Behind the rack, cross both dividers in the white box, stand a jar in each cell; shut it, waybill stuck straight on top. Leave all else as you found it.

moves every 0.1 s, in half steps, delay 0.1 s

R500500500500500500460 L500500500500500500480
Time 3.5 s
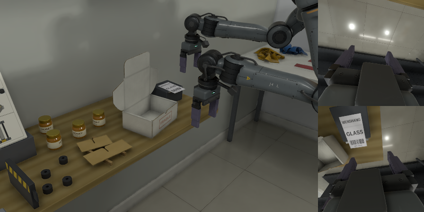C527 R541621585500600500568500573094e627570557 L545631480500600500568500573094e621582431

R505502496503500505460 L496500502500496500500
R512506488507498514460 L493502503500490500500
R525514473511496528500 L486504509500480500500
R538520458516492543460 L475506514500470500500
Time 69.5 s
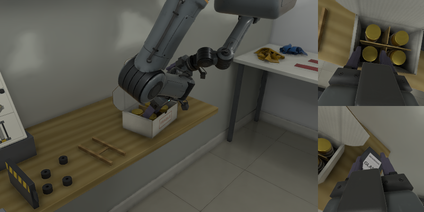C527 R515627579431557544504442581054e608554599 L496644518454584530555500584058e491570424

R486484484 L465440492510530513500e442452461
R483478477 L456452485512536521500e442448461
R479472474 L449458484509538529500
R478470473 L444460480501534535500
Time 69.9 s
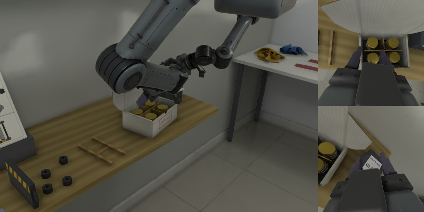C527 R512624575431557544504442581054e606555598 L489630516454576545571501571055e479559417

R480472472 L443462478493528541500
R483476477 L445464477481522544500
R488482484 L448466478473514546500
R492490493 L454472482470508540500e506514532
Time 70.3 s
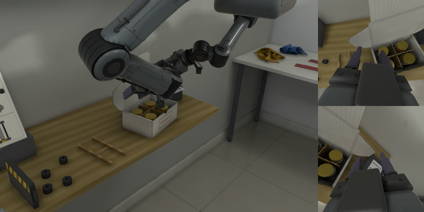C527 R508618569431557544504442581054e602558595 L477622511444564552581528552055e471552416

L464480484471504533500e523528520
L479488488482504522500e521524508
L488494493491504513500e513514499
L492496497e507506497
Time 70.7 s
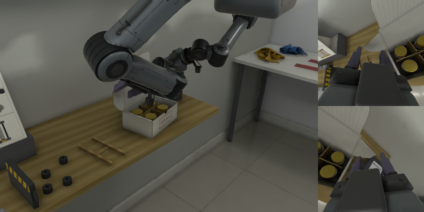C527 R507616568431557544504442581054e601559594 L469617507432558544573556539055e473555420

hold
hold
hold
hold
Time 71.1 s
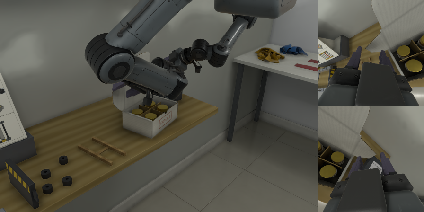C527 R507616568431557544504442581054e601559594 L468616507431557544572558538055e474555419

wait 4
R495502503 L497504504
R490508507 L492510506e507504490
R481516511 L481516511e510506484
R475520514 L475520514e504502489
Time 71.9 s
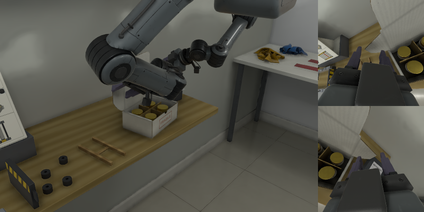C527 R505618569431557544504442581054e601559594 L467618508431557544572558538055e474556419

R475518512 L477518517
R477514507497500499500 L484516518502498499500
R488508497495504503500 L500510513506496495500
R499502489490510507500 L512502507512492492500
